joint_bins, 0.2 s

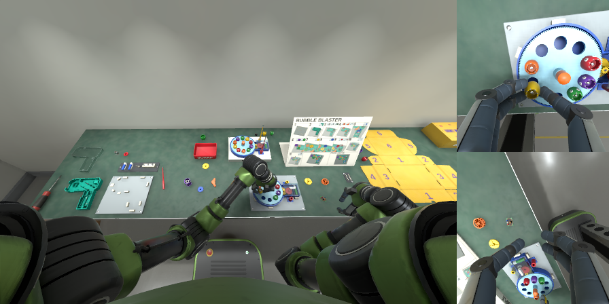R joints 58 -6 138 24 -98 153, 297 -483 914, 0 0 -100, -94 34 0, 26, tips 0 -22 146, 12 21 146, -12 21 147. L joints -45 14 98 30 -88 131, 396 -165 824, 1 4 -100, -17 -98 -4, 18, tips 0 19 146, 12 -16 146, -12 -16 147. Torso joints 569. Base. Head 0 54. Camera 105 -2 1565, 58 0 -81, 0 -100 0

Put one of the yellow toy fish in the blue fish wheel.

128 128 128 128 128 128 53 128 128 128 128 128 128 128 128 128 128 126 124 128 133 125 6 128 128 128 128 128 128 128 128 128 128 128 128 128 128 128
